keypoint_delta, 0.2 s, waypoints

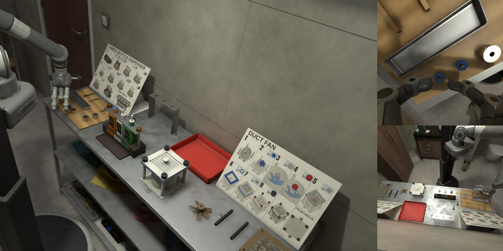R -596 943 1474, 0 100 0, 14 0 -99, 27, tips 0 -26 158, 30 124 157, 0 24 160, -30 125 156. Base. Camera 978, 7 57 82, 99 -13 0

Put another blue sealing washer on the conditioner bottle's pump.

R500515500499500505500500496t500500500i500500500m500500500r500499500 B500500500
